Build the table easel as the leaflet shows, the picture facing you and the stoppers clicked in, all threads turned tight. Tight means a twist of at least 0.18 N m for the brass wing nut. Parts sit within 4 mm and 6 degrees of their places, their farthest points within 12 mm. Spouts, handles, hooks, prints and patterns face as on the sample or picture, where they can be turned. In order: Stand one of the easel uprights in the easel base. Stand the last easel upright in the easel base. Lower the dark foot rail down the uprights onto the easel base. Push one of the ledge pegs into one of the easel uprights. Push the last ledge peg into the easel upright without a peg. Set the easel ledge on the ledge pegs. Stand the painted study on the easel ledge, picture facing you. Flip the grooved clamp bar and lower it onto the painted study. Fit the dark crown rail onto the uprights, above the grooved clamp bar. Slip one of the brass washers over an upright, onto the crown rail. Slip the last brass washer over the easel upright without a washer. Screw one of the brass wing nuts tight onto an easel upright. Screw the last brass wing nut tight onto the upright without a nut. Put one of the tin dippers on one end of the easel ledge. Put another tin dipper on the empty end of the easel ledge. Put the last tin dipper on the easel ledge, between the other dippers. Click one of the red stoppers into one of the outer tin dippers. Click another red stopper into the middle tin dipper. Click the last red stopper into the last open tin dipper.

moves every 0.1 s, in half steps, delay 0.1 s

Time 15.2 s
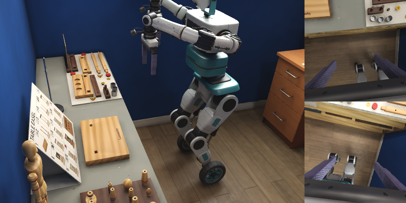C533 R510668692500600500466500594128e507612766 L503676609500600500466500594128e565619568

hold
R500494500 L500494500
R500482500e500482500 L500482500e500482500
R500466500e500464500 L500466500e500464500
R500454500e500456500 L500454500e500456500
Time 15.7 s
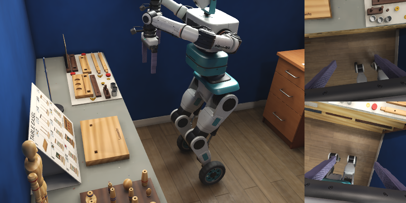C533 R510666692500600500466500594128e507611766 L503674609500600500466500594128e565617568

R500450500e501456498 L500450500e500456500
R500454500e501458498 L500454500e500456500
R500458500e500460500 L500458500e500458500
R500464500e500462500 L500464500e500462500
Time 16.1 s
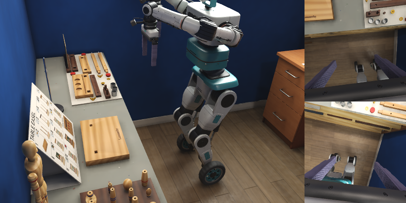C533 R510655692500600500466500594128e507601766 L503663609500600500466500594128e565608568

R500476500e499466502 L500476500e500468497
R500492500
hold
hold
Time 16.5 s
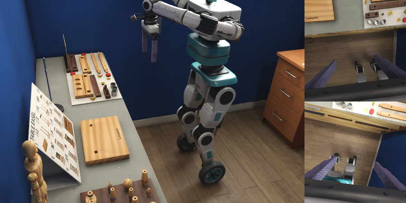C533 R511650692500600500465500594128e507594766 L503658609500600500466500594128e565601568

hold
hold
B502500500
B510500498
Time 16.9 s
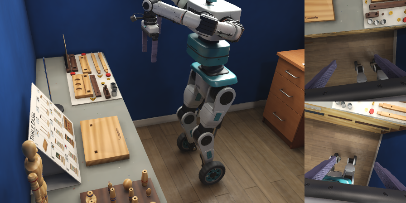C533 R510651692500600500466500594128e507594766 L503658609500600500466500594128e565601567

B523500495
B536500491
B547499489
B555499488
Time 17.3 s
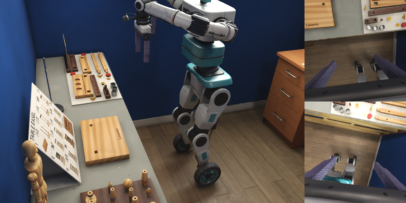C533 R500650690500600500467500595128e500594765 L490658607500600500468500595128e555601565

B559499487
B561500486
B559500486
B554499487
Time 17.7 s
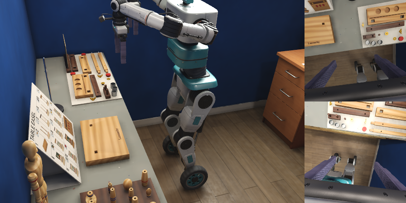C533 R475651685500600500471500596128e478594760 L462658603500600500471500596128e525601559

B547499489
B537500492
B525500494
B511500497
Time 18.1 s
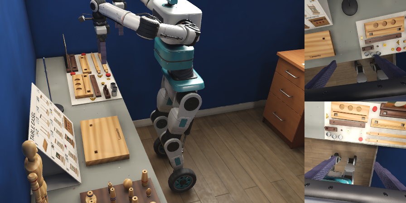C533 R456651683500600500474500597128e461594758 L441659601500600500474500597128e501601554

B502500497
B499500493
B499500486
B500500478
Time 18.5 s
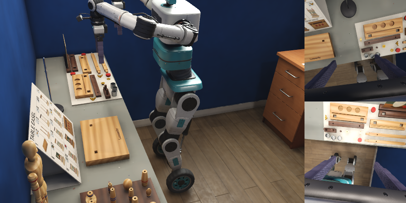C533 R456650684500600500476500597128e459594758 L439658603500600500476500597128e496601554

B501500471
L500500503 B501500465
L499500502 B500500459
R500500503 B500500453
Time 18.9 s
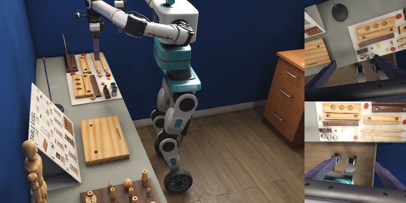C533 R457651693500600500485500599128e468594765 L433658613500600500486500599128e487601559

B500500448
B500500443
B500500438
B500500433
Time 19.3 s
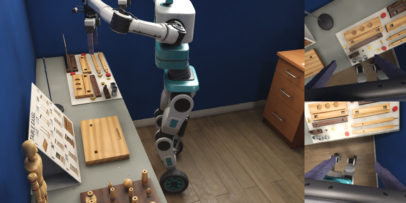C533 R463651708500600500502500600128e485595777 L426658633500600500502500600128e471601570

L500500503 B500500429
B500500426
B500500423
B500500421
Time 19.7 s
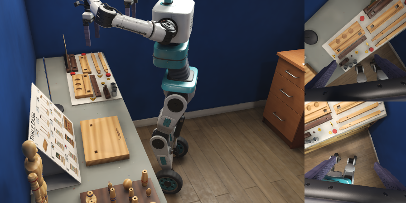C533 R474651725500600500524500597128e510595788 L421658661500600500525500597128e451601589

B500500420
B500500419
B500500418
B500500417
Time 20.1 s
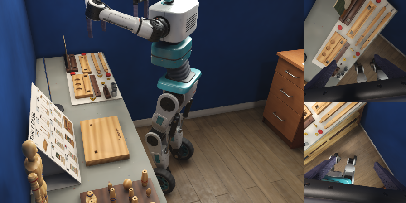C533 R491651742500600500548500588128e541595793 L424658693500600500548500588128e435601615

B500500418
B500500420
B500500422
B500500424
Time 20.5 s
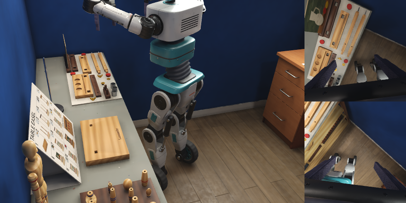C533 R512651753500600500568500573128e573595791 L435658723500600500568500573128e426601645

B500500427
B500500431
B500500434
B500500439
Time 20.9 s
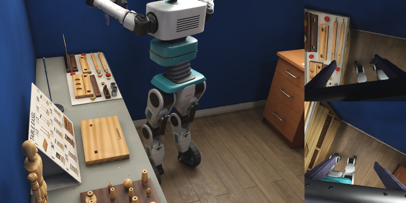C533 R532651759500600500583500556128e601595781 L450658746500600500583500556128e424601673

B500500444
L498500499 B500500449
B500500454
B500500461
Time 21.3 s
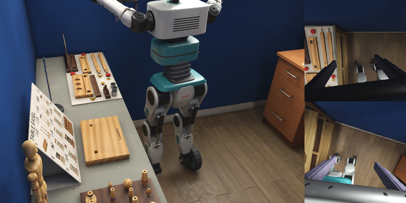C533 R548651760500600500591500541128e620595770 L465658762500600500591500541128e427601695

B500500467
R498500499 B500500474
L498500499 B500500480
B500500487
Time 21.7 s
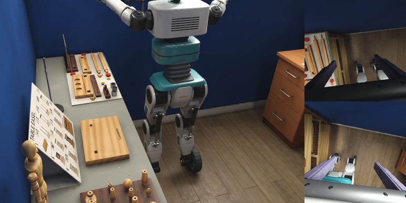C533 R557651759500600500595500532128e631595762 L474658769500600500595500532128e431601707

R497500500 L498500499 B500500494
hold
hold
hold
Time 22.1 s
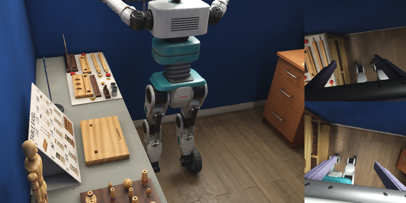C533 R558651759500600500595500531128e633594760 L476658770500600500595500531128e432601710

hold
R506510499500500500460 L494506495498500499460
R510524497500500500460 L484516488498500499460
R517546497500500500460 L471528476496500499460
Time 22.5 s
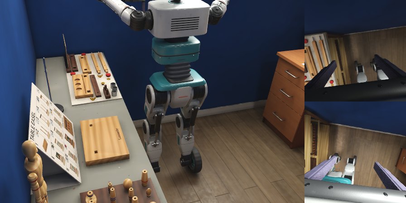C533 R559652759500600500595500531128e633595760 L475659769500600500595500531128e431602709

R527566497 L456540465494500498460
R534582495 L445550457491500498460
R536592494500500500460e539542491 L440556453490500497460
R538594496500500500460e538542488 L437558451490500497460
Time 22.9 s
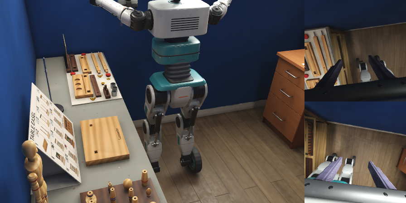C533 R565668758500600500595500531077e639603760 L464669761502600494595500531080e424607703

R539594494500500500475e538550488 L435560450490500497464
R539596494e538548486 L437558451490500497500
R539596494 L437560451490500497500
R539594494 L437558451490500497500
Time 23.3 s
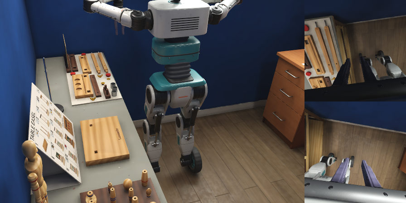C533 R573687757500600500595500531042e648613757 L452681751504599488595500530033e416614692

R539594494 L435558450490500497500
R539596494 L435558450491500498500e484520458
R539596494 L437558451491500498500e487514461
R540594497 L437558451491500498500e489520464
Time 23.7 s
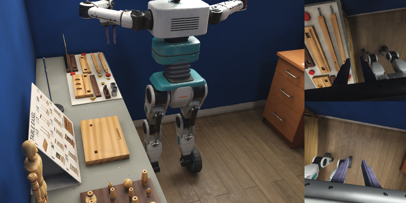C533 R582711756500600500595500531042e654623753 L436695739507598480595500530033e411620682

R539594494 L437558451490500497500
R538594488 L435558450490502497500
R537592483 L437556451491502498500
R536588472 L443552456491500498500
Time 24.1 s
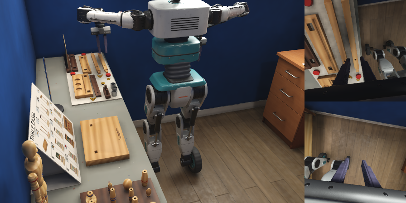C533 R591733754500600500595500531042e658631749 L422708727509596472595500530033e409625674

R534586461 L453544463493500500500
R533586455e509542482 L466530475496500499500
R533584452e505548479 L479518485497500500500
R534582451 L490508493
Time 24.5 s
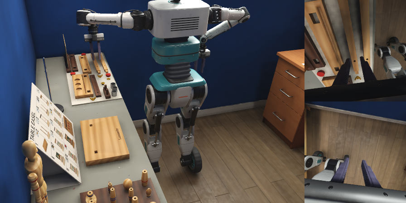C533 R599752745500600500595500531042e660639746 L413717720511594468595500530033e409628671

R532582449e499542484
R532584449e496546485 L500500500
R532584449
R534584451e490550483
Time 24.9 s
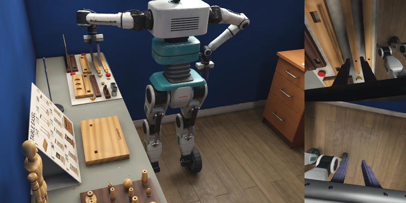C533 R606771734500600500595500531042e659649742 L412718719510594467595500530033e409629671

R531580451e492550477
R524562463e494540478
R515542476e504532468
R510534480e516532445
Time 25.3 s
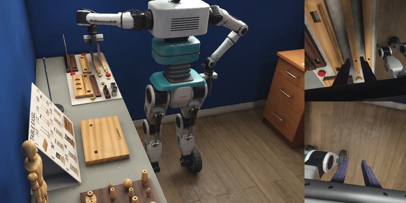C533 R612787725500600500595500531042e657660738 L412718720510594467595500530033e409629671

R511532478e523534425
R514532481e523532415
R514536481e516534407
R515538479e507534403
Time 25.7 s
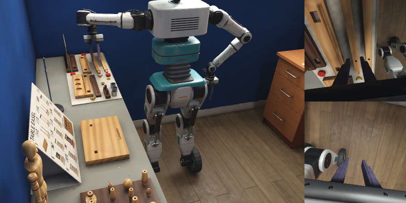C533 R615794720500600500595500531042e661667723 L412718720510594467595500530033e409629671

R517538477e500532403
R518538479e492530407
R518544476e480534403
R523554469e466538401
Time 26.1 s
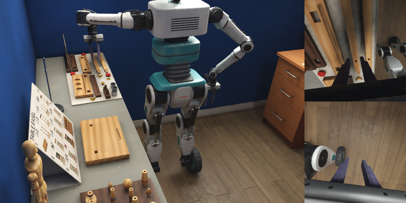C533 R619803715500600499595501531042e662674703 L412718720510594467595500530033e409629671

R523550469e466530425
R515534479e475520459
R506518492e487510481
hold
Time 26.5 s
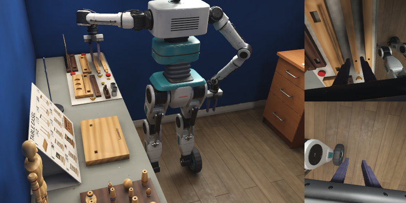C533 R623813709500600500595500530042e655681687 L412718720510594467595500530033e409629671

R500500500
hold
hold
L500504500
L500508500
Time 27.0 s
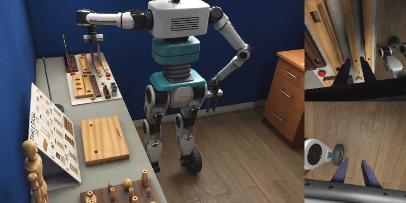C533 R623813709500600500595500530042e655681686 L412718720510594467595500530033e409629671

L500516500
L502528501
L502534501498500499500
L500534500
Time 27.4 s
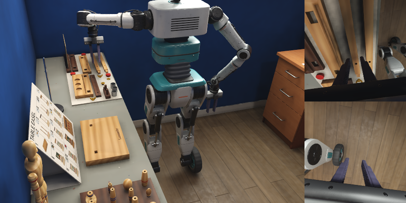C533 R623813709500600500595500530042e655681686 L412722720510594467595500530033e409630672

L500528500
L500518500
L500508500
L500504500
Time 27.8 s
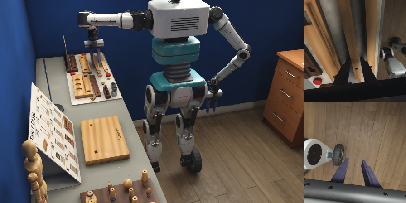C533 R623813709500600500595500530042e655681686 L412727720511594467595500530033e409632674

hold
L502500501500500500467
hold
hold
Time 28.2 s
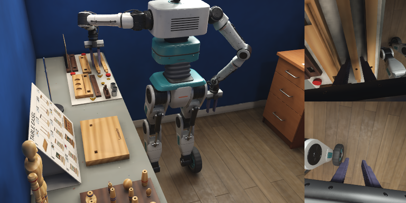C533 R623813709500600500595500530042e655681686 L412728720510594467595500530033e410632674

hold
hold
L498494499
L498488499
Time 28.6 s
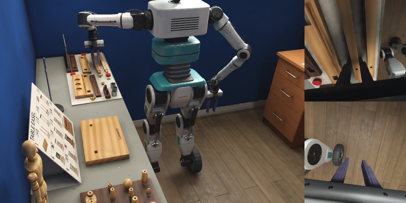C533 R623813709500600500595500530042e655681686 L412728720511594467595500530023e410632675

L499476502
L500462503503500500500
L504446505507500500500e493474475
L504434508513502499500
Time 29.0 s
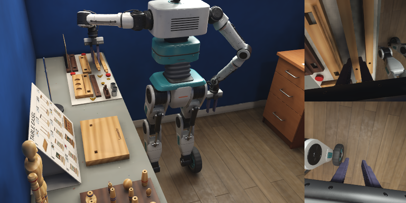C533 R623813709500600500595500530042e655681686 L412721720510594468595499530023e409631672

L509424514522506501500
L513418519529508501500
L513412522532508501500
L514412525534508501500
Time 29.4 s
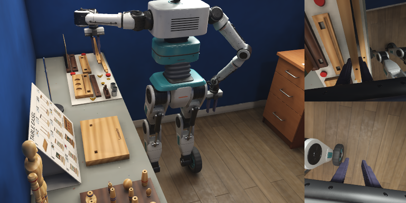C533 R623813709500600500595500530042e655681686 L414704724508599486597496525023e408626661

L515412526534508501500
L517412527534508501500
L523418532534508501500
L532428541534508501500
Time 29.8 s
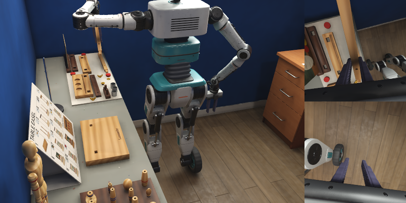C533 R623813709500600500595500530042e655681686 L418684730507599512598491517023e409625648

L542440551536508502500
L553450559536508502500
L560456564536508502500
L563456566536508502500
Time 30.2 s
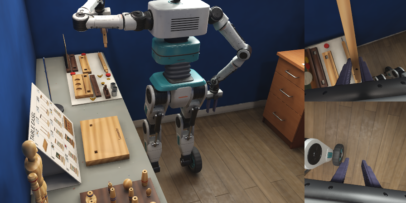C533 R623813709500600500595500530042e655681686 L426673740506593535599490509023e410625644

L563456566536508502500
L561458565534510501500
L561456565536510502500
L563454566537508500500
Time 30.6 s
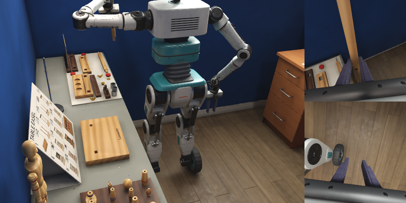C533 R623813709500600500595500530042e655681686 L440663754508581558600491500023e409624646

L564454565537508500500e499486524
L563454563536510502500
L561452562536510502500
L562456561536508502500
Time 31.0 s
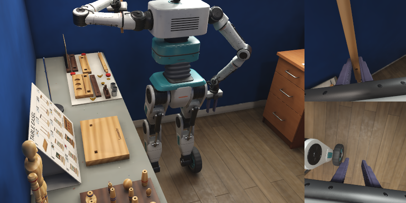C533 R623813709500600500595500530042e655681686 L456652771512560579599494490023e409622653

L559456558533508502500
L554460552530508503500
L539470538524506501500
L525480523516502499500
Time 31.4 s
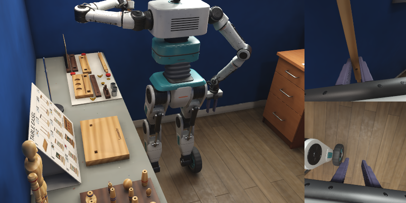C533 R623813709500600500595500530042e655681686 L468643783516539590599499483023e408621664

L512488511507502500500
hold
hold
hold
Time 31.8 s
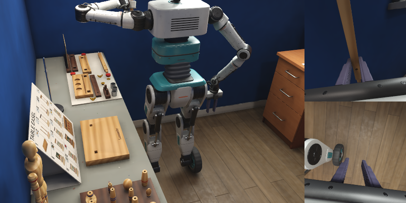C533 R623813709500600500595500530042e655681686 L471641785517535592598499482023e409621668

L500500500
hold
B500500503
B500500508
B500500514
B500500519
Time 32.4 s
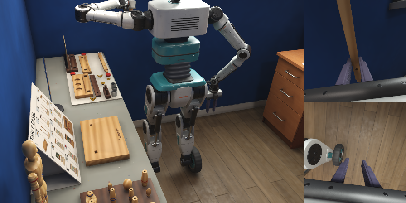C533 R622813710500600500595500531042e655681687 L470641785517535592598500482023e409621666

B500500524
R499500502 L498500499 B500500529
B500500535
B500500539
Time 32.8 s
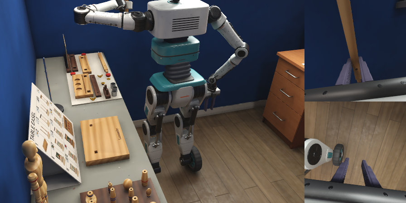C533 R619813716500600500592500538042e653681695 L461641779509535593600500490023e409621656

B500500544
B500500548
L498500499500498500500 B500500553
B500500557
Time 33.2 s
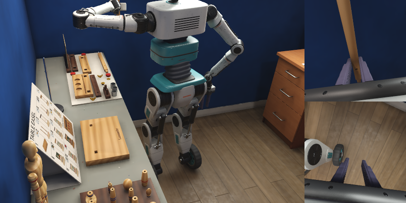C533 R611813725500600500586500550042e648681709 L447641766497535594600499503023e412621637

B500500560
B500500564
B500500568
B500500571
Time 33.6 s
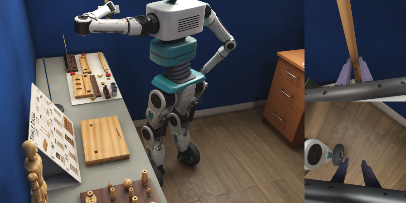C533 R599813736500600500576500566042e638681727 L430641745479535591597499523023e419621613

B500500573
R499500502500498500500 L501498498 B500500575
B500500578
R500500500 B500500580
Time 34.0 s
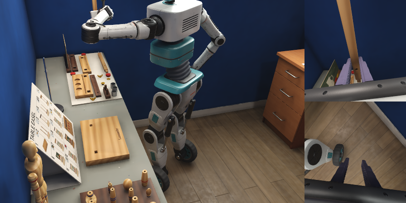C533 R582813746500600500558500581042e622681746 L415641717459535584590499544023e435621585

B500500581
B500500582
L500500500 B500500583
B500500584
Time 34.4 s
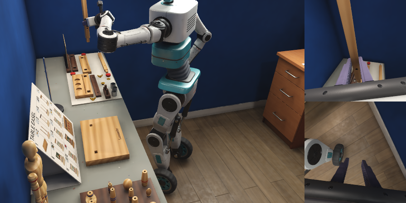C533 R561813752500600500536500593042e600681763 L407641682439535571576499565023e459621560

B500500584
B500500584
B500500583
B500500582
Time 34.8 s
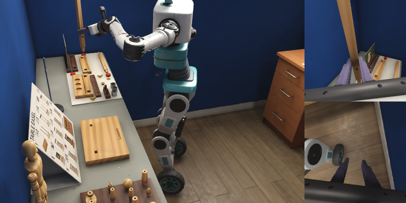C533 R539813753500600500510500599042e573681773 L407641645423535553556499583023e490621541

B500500581
B500500580
B500500578
B500500575
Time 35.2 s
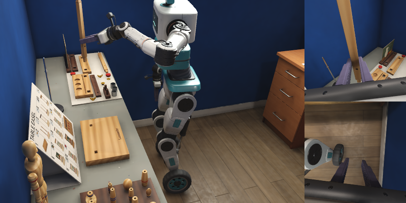C533 R517813748500600500485500599042e545681776 L417641611412535532534499594023e523621530

B500500573
B500500570
B500500567
B500500563
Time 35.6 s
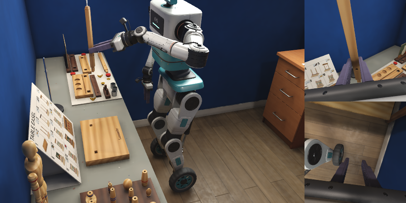C533 R499813739500600500463500593042e520681773 L433641583407535511511499599023e555621528

B500500560
B500500556
B500500552
L499500502 B500500548
